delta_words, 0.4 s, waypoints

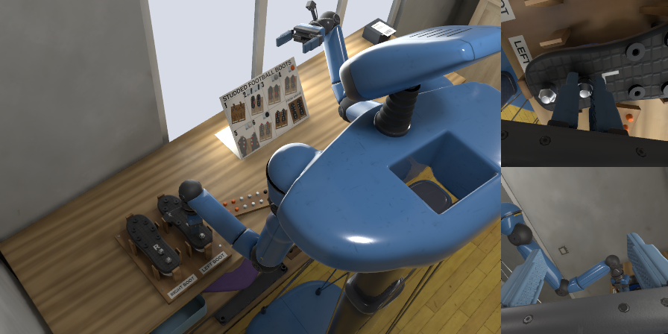R 172 943 1242, -64 -13 -76, -76 24 60, 94. L -146 1455 857, -1 100 -1, -33 0 94, 17. Base. Camera 2388, 3 79 61, 100 -4 0

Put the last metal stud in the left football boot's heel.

R right 0 L right 1 down 1 near 1 cw 31 open 15 B500500500
